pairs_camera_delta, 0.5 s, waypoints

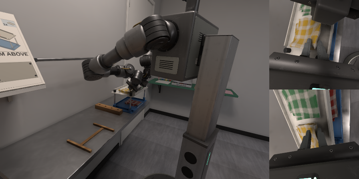R 9 -13 1152, -48 65 59, 71 68 -18, 20. L -25 3 1076, -19 42 89, 71 68 -17, 20. Base. Camera 487, 7 -96 -28

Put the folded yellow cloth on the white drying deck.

R: position x=+7 y=-1 z=-2 rotation rx=-5.8 ry=-1.8 rz=-4.4 grip=+3 | L: position x=+5 y=-1 z=-1 rotation rx=-6.1 ry=-1.7 rz=-4.2 grip=+4 | base forward=+0 left=+0 turn_left=+0.0
